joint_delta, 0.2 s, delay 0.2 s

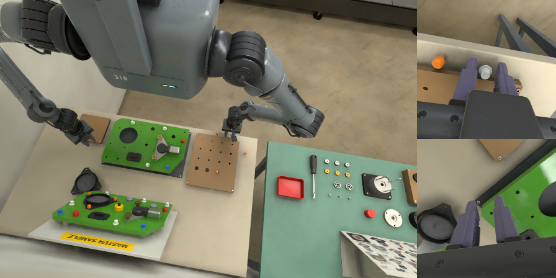R joints -34 74 -31 122 -33 -41 38, 129 -360 140, 0 0 -100, -86 50 0, 24. L joints 3 53 -120 98 29 -44 -91, -92 288 20, 0 0 -100, -1 100 0, 28. Torso joints 729. Base. Camera 451 206 1135, -40 -2 -92, -17 98 5

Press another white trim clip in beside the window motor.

L499496503492494503505472 B500500500
